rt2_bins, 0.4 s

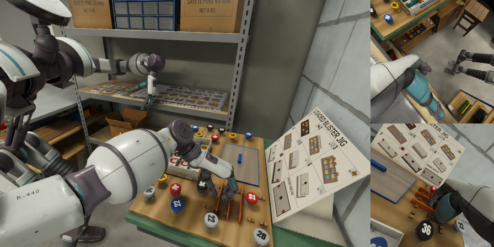R 786 -297 880, 17 -6 -98, 92 -34 18, 14, tips 21 40 153, 33 75 154, 9 75 154. L 383 348 984, -73 14 -67, -51 53 67, 119, tips 21 14 152, 30 -130 154, 6 -130 154. Base. Camera 645 -735 1352, 3 90 -44, 100 -2 4

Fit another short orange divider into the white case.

0 128 128 128 128 128 128 243 128 132 128 128 125 128 128 125 128 128 128 128 128 128 128 0 128 128 128 128 128 128 128 128 128 128 128 128
